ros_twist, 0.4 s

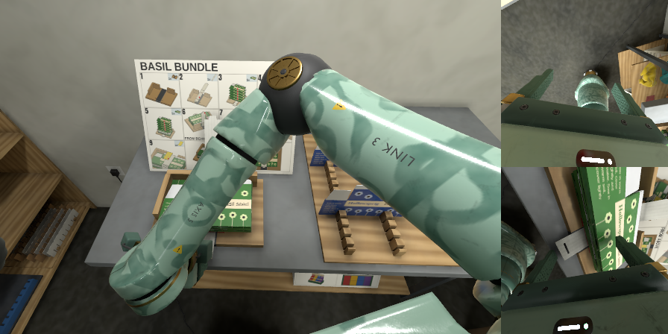R 360 27 50, 52 -26 -81, 78 -23 58, 110. L 310 586 101, -6 -5 -100, 67 -74 0, 110. Base. Head -15 50. Camera 134 -20 539, 62 -17 -77, -26 -97 0

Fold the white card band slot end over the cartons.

right_twist: {linear: {x: 0.032, y: -0.009, z: 0.040}, angular: {x: 0.00, y: 0.00, z: 0.00}}
right_gripper: {position: 0.110}
left_twist: {linear: {x: 0.000, y: 0.000, z: 0.000}, angular: {x: 0.00, y: 0.00, z: 0.00}}
left_gripper: {position: 0.110}
cmd_vel: {linear: {x: 0.000, y: 0.000}, angular: {z: 0.000}}
head: {pan: 0.00, tilt: 0.00}
